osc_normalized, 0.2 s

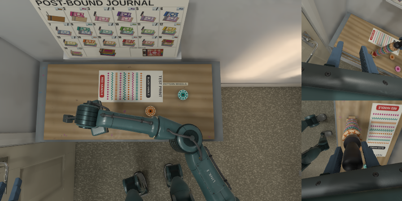R 495 93 340, 0 -1 -100, 100 0 0, 42. L 368 372 502, 72 -2 -69, -3 -100 0, 37. Base. Camera 409 -64 1185, 12 -4 -99, -28 -96 1

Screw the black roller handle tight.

[0.001, 0.002, 0.003, 0.006, 0.013, 0.688, 0.23, 0.000, 0.000, 0.000, 0.000, 0.000, 0.000, 0.33, 0.000, 0.000, 0.000]
